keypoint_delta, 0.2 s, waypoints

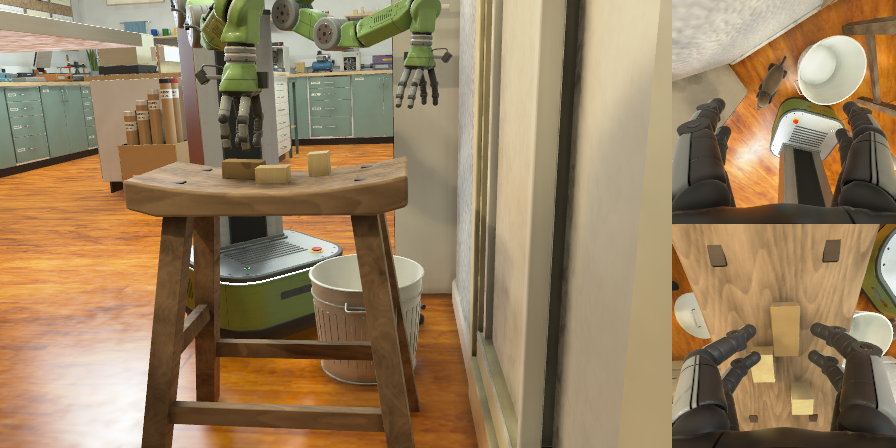R -188 110 1125, -6 100 0, 13 0 99, 60, tips 18 -38 147, 18 38 147, -18 38 147, -18 -38 147. L 226 66 1631, -6 100 4, -59 0 -81, 126, tips 18 74 147, 18 -74 147, -18 -74 147, -18 74 147. Camera 778, -1 24 97, 100 4 0

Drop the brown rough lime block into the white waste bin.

R500513501500500505499500496t500500501i500500500m500500500r500500500 L499500500500500500503499498
